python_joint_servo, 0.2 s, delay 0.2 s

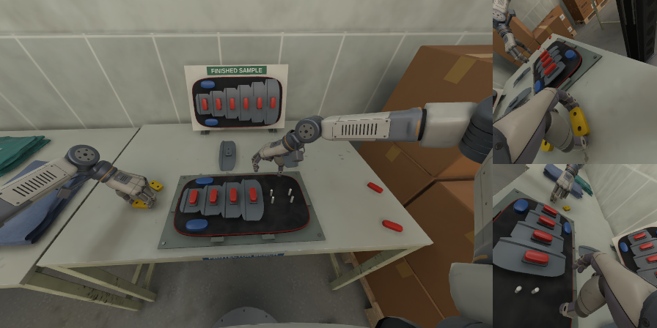R joints 109 42 -123 100 117 -33 -24, 553 -117 90, 1 0 -100, 41 91 0, 72, tips 15 3 125, 24 90 125, 6 90 125, -10 40 66, -21 39 60. L joints 61 65 -68 82 116 -81 -89, 494 356 15, 0 -1 -100, 16 99 -1, 56, tips 14 -9 125, 24 -80 126, 6 -80 126, -10 -40 66, -21 -39 59. Torso joints 622. Base. Head -4 44. Camera 131 -7 538, 72 -5 -69, -7 -100 0
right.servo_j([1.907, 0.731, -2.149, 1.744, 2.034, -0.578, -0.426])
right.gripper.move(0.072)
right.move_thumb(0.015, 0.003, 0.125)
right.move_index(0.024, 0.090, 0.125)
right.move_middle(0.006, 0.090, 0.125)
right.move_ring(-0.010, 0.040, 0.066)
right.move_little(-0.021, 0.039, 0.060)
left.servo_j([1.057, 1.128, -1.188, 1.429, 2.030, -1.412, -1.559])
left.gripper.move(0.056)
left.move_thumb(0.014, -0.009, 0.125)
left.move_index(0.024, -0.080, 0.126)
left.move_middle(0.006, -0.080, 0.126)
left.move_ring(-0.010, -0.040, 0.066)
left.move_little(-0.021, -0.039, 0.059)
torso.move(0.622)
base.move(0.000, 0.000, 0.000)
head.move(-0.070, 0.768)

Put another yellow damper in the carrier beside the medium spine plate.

right.servo_j([1.896, 0.727, -2.156, 1.634, 1.856, -0.559, -0.095])
right.move_middle(0.006, 0.091, 0.125)
left.servo_j([1.067, 1.132, -1.187, 1.436, 2.027, -1.421, -1.548])
left.gripper.move(0.040)
left.move_thumb(0.017, -0.027, 0.123)
left.move_index(0.023, -0.073, 0.125)
left.move_middle(0.007, -0.074, 0.124)
left.move_ring(-0.010, -0.041, 0.061)
left.move_little(-0.020, -0.040, 0.055)
head.move(-0.068, 0.768)
